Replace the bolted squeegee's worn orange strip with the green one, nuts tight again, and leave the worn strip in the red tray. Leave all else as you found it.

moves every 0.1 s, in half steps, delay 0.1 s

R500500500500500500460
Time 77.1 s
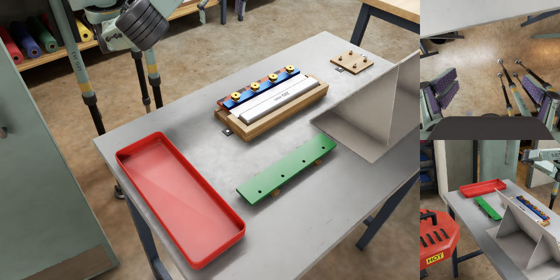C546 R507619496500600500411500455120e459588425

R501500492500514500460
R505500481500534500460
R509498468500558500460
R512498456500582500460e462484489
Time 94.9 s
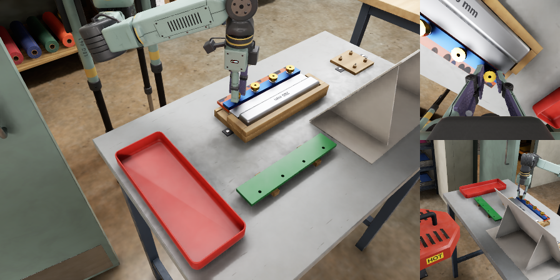C546 R515633419500600500473500404023e431602434

hold
hold
hold
hold
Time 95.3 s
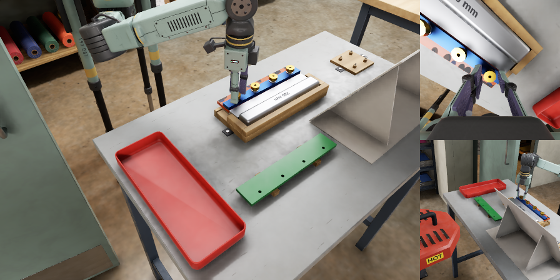C546 R515633419500600500473500404033e431602434

R500500500500514500500
R500500500500536500500
R500500500500564500500
R500498500500594500500
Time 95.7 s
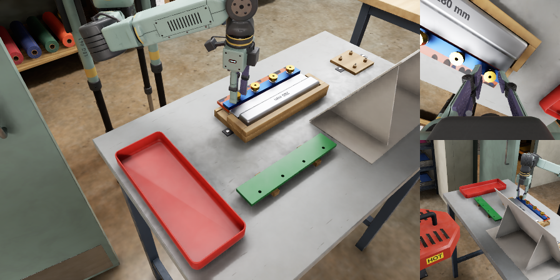C546 R515633419500600500456500410033e431602434

R500498500500610500500
R500500500500616500500
R500500500500618500500
R500500500500618500500
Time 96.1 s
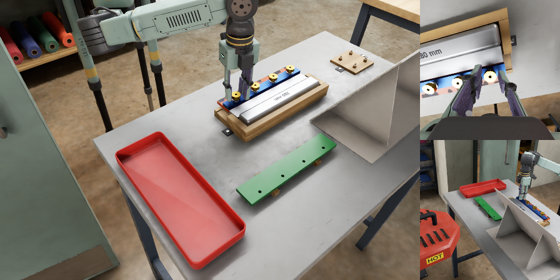C546 R515633419500600500404499472033e430598435

R500500500500616498500e491474509
R500500500500616498500
R500500502500618500500
R500500502502616500500
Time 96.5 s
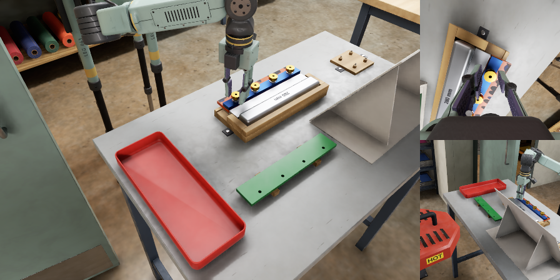C546 R515633419500600500417500556033e429593437

R500500500500618500500e497486507
R498500498500616500500e498498500
R500500500500616500500
R500500500500618500500e500504498
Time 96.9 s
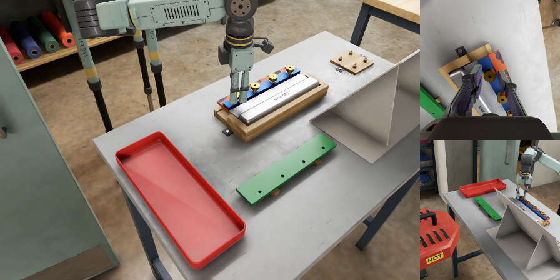C546 R515633419500600500491500600033e429590438

R500498500500616500500
R500500500500614500500e500504498
R500500500500618500500e500502498
R500500500500618500500e500500500
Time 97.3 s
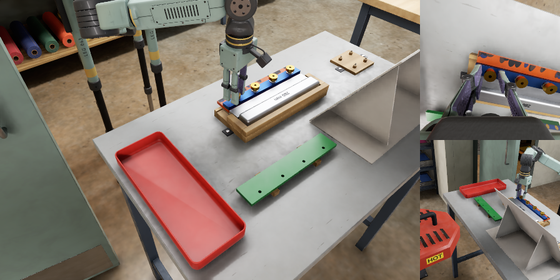C546 R515633419500600500571500570033e429590438

R500500498500616500500e500502500
R500500500500618500500
R500500500500616500500e500500500
R500500500500618500500e500502498
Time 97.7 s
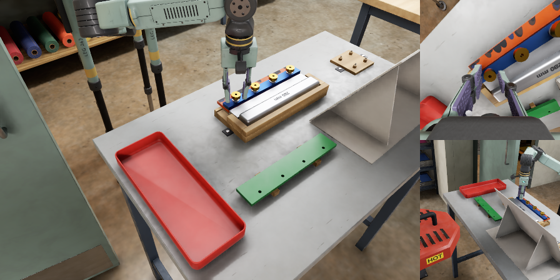C546 R515633419500600500599500490033e429590439

R500502500500618500500e502502498
R500500500500618500500e502502498
R500500502500618500500
R500500500500616500500
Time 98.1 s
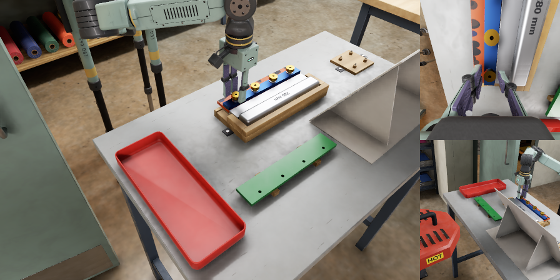C546 R515633419500600500555500416033e428590438

R500498500500592500500
R500500500500544500500
hold
hold
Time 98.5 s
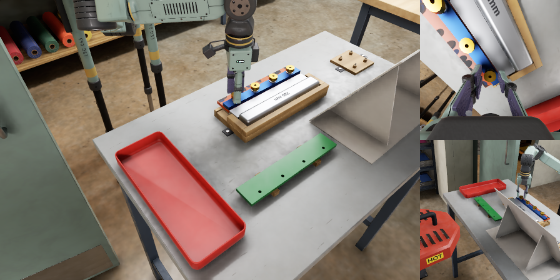C546 R515633419500600500505500400033e428587440

hold
R500500500500498500482
hold
hold
hold
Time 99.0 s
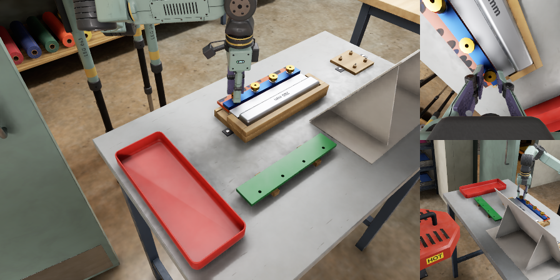C546 R515633419500600500506500400025e428587440

hold
hold
hold
hold
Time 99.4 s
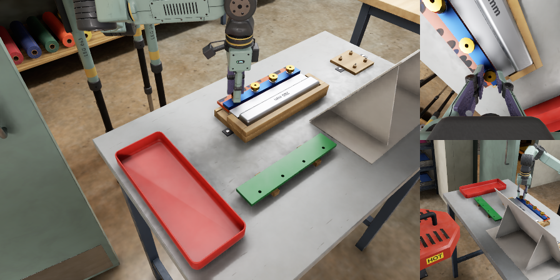C546 R515633419500600500506500400024e428587440

R500500500500488500500
R500500500500466500500
R500498500500436500500
R500498500500406500500
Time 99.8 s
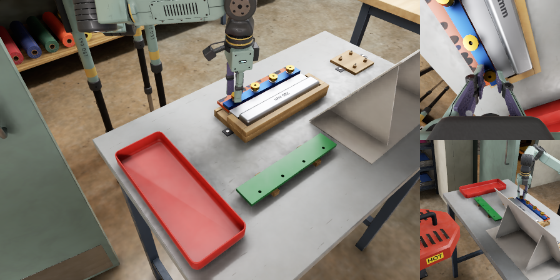C546 R515633419500600500523500403023e428587440

R500498500500388500500
R500498500500384500500e506530487
R500498500500382500500
R500498500500382500500
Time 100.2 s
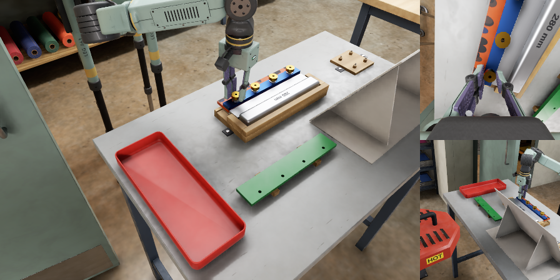C546 R515633419500600500588500452023e429593437

R500498500500384500500
R500498500500384500500
R500498500500382500500
R500498500500384500500
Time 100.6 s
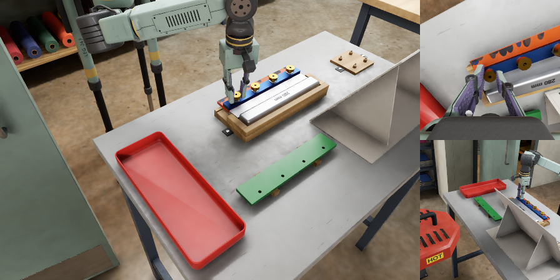C546 R515633419500600500593500537023e430597435

R500498500500384500500
R500498500500382500500
R500498500500382500500e498498500
R500498500500384500500
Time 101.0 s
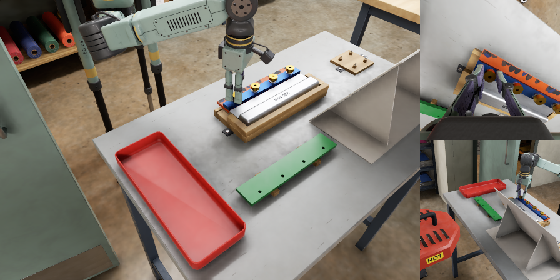C546 R515633419500600500530500595023e431601434

R500498500500384498500
R500498502500380498500e496492503
R500498502500384500500
R500498502500382500500
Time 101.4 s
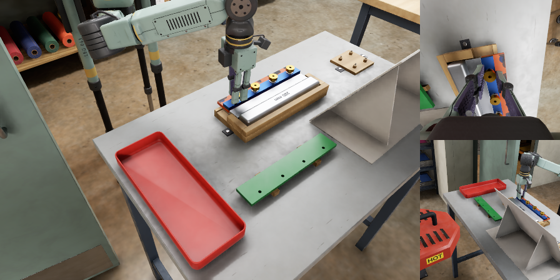C546 R515633419500600500445500583023e430600434

R500498500500384500500e502506498
R500498500500382500500e496490503
R500498500500382500500
R500498500500384500500
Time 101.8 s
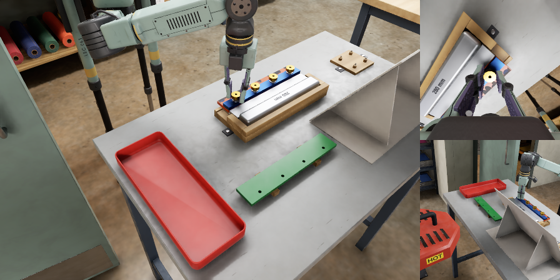C546 R515633419500600500401500511023e431600434

R500498502500384500500e498494502
R500498502500384500500
R500498500500382500500e500502500
R500498500500382500500
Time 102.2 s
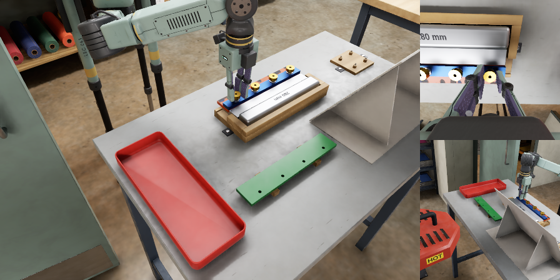C546 R515633419500600500429500430023e431600434

R500498500500408500500
R500498500500458500500
R500498500500488500500
hold
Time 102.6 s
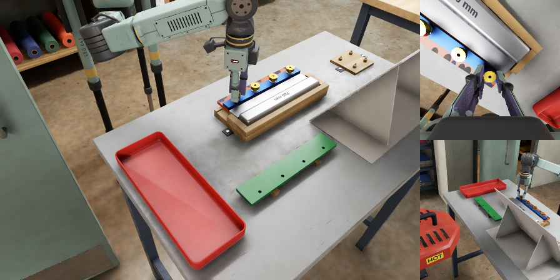C546 R515633419500600500474500404023e431602434

hold
R500498500500500500510
R500498500500500500509
hold
hold
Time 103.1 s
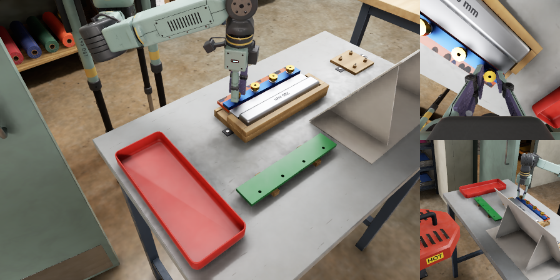C546 R515633419500600500474500403028e431602434

hold
hold
R500502500500514500500
R500502500500536500500
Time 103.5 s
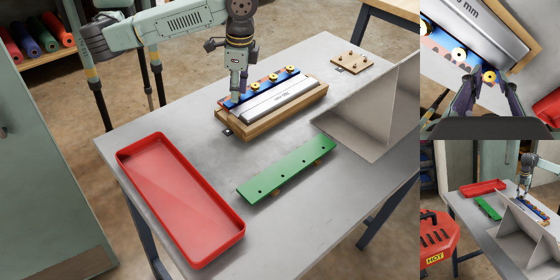C546 R515633419500600500473500404033e431602434

R500500500500562500500
R500498500500592500500
R500498500500610500500
R500500500500614500500
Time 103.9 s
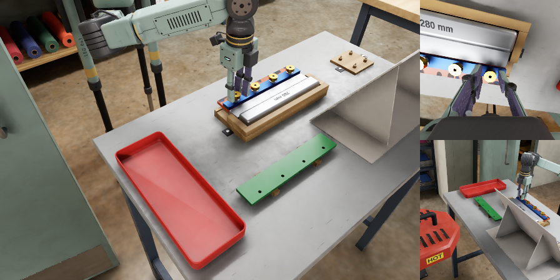C546 R515633419500600500426500433033e431600435

R500500500500616500500
R498500500500618500500
R500500500500616498500
R500500500500618498500
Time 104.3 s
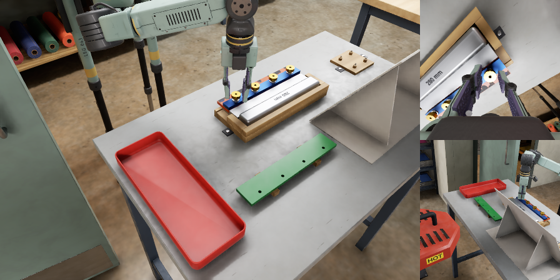C546 R515633419500600500401500515033e430596436

R500500500502614500500
R500500500500616500500
R500500500500616500500
R500498500500616500500e499492504
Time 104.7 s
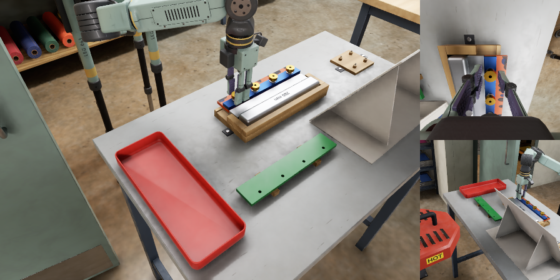C546 R515633419500600500449500586033e429592438

R500500500500618500500
R500500500500618500500e498500500
R500498500500614500500e498504498
R500500500500616500500e498504498
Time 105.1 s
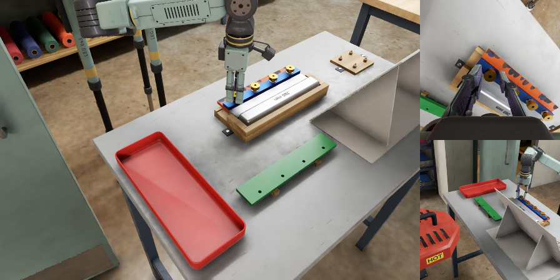C546 R515633419500600500535500594033e429590439

R500502500500616500500e500504498
R500500500500618500500
R500500500500616500500e500500500
R500498500500618500500
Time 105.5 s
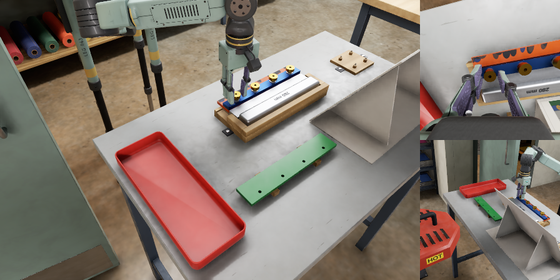C546 R515633419500600500594500533033e429590439

R500500500500616500500e500502498
R500500500500614500500e501506496
R500502500500616500500
R500500500500616500500e500502500
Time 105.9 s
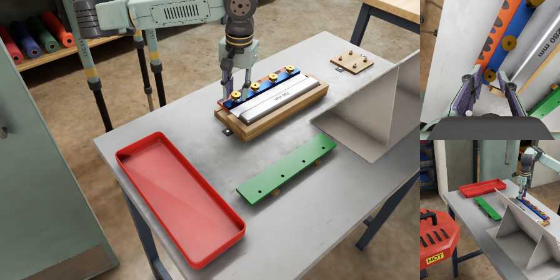C546 R515633419500600500585500448033e429590438

R500498500500616500500
R500502500500616500500
R500500500500590500500e499486506
R500498500500544500500
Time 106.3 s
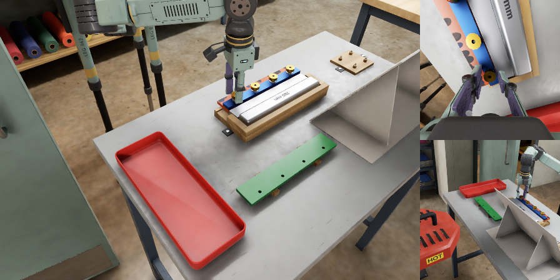C546 R515633419500600500516500401033e428588439

R500500500
hold
hold
R500500500500500500482
hold
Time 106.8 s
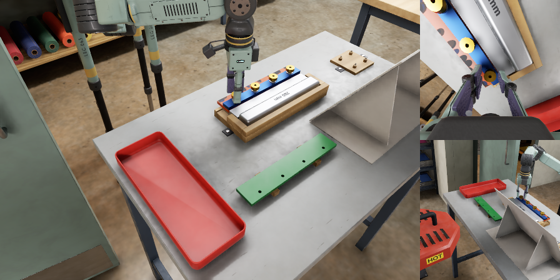C546 R515633419500600500506500400033e428588440

hold
hold
hold
hold
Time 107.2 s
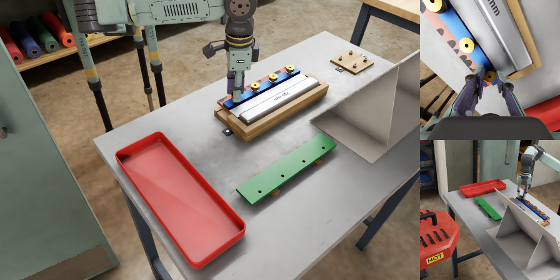C546 R515633419500600500505500400024e428588440

hold
hold
R500500500500488500500
R500500500500466500500
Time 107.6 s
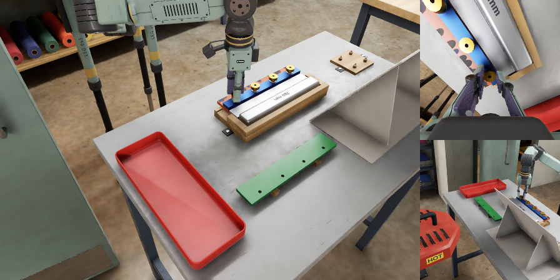C546 R515633419500600500505500400023e428588440

R500500500500436500500
R500500500500406500500
R500500500500388500500
R500500500500384500500
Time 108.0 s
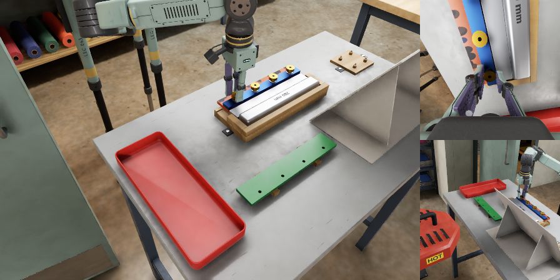C546 R515633419500600500549500413023e429590438

R500500500500384500500
R500500500500384500500
R500500500500382500500
R500500500500382500500
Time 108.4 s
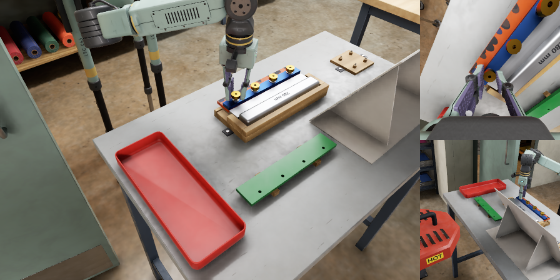C546 R515633419500600500598500482023e429595436

R500500498500384500500
R500498498500384500500
R500498500500384500500
R500498500500382500500e500502500
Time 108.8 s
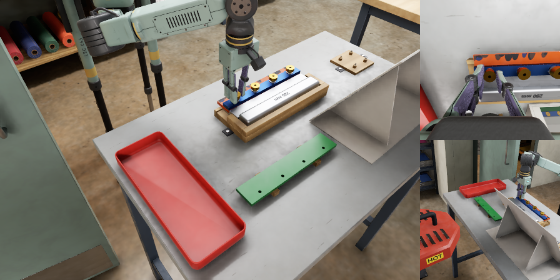C546 R515633419500600500576500565023e430599435

R500498500500382500500
R500500500500382500500
R500500500500382498500e500506498
R500500500500382498500e494490503
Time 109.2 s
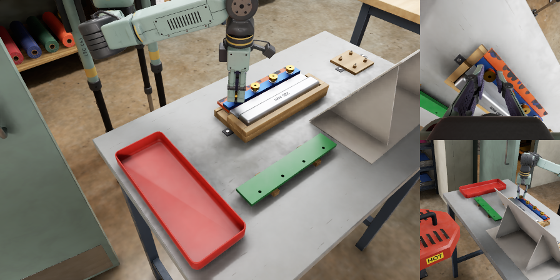C546 R515633419500600500498500600023e431601434

R500498500500384500500
R500498500500382500500
R500498500500384500500e498494502
R500500502500384500500
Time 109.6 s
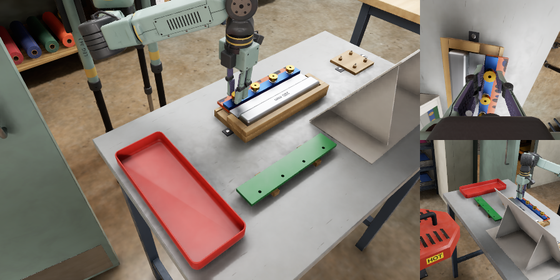C546 R515633419500600500421500561023e431601434

R500500502500382500500
R500500502500382500500e502508498
R500498502500380500500e496490503
R500498502500382500500
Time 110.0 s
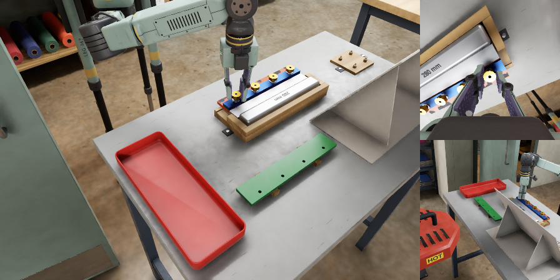C546 R515633419500600500403500478023e431601434

R500500500500384500500
R502500500500384500500
R500500500500410500500
R500500500500458500500
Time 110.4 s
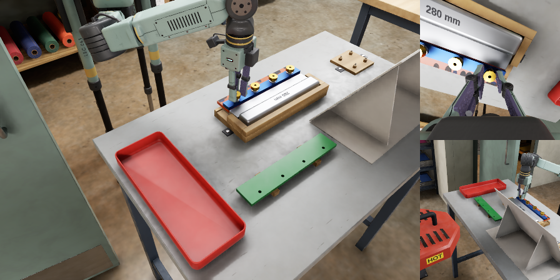C546 R515633419500600500456500410023e431602434

R500500500500488500500
hold
hold
R500500500500500500510
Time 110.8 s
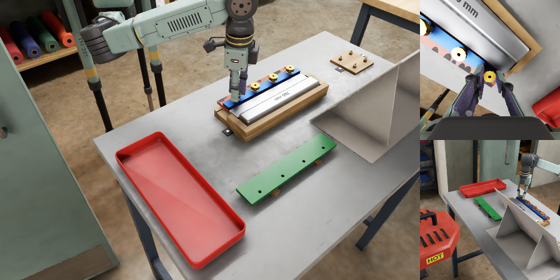C546 R515633419500600500474500403023e431603434

R500500500500500500509
hold
hold
hold
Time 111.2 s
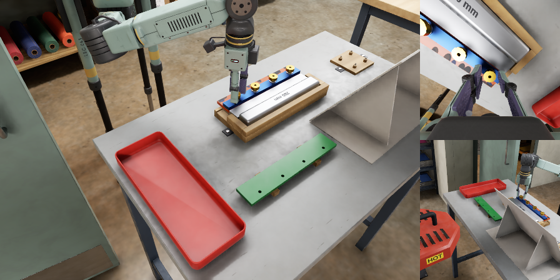C546 R515633419500600500474500403033e432603434

hold
R500500500500522500500
R500500500500560500500
R500500500500592500500
R500500500500612500500
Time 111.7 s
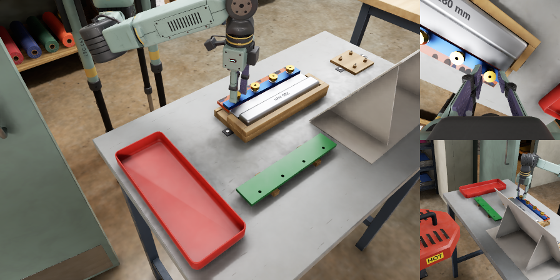C546 R515633419500600500455500411033e431602434

R500498500500616500500e493474509
R500498500500620500500
R500500500500616498500
R500500500500618498500
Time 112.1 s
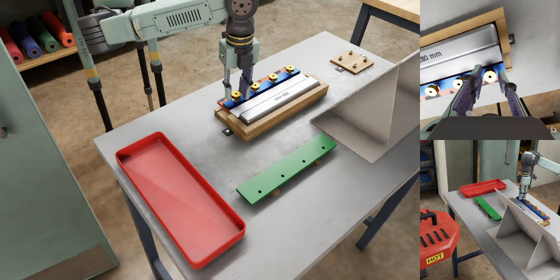C546 R515633419499600500403499477033e430597436

R500500500502616500500
R500500500502618500500
R500500500500620500500
R500500500500618500500
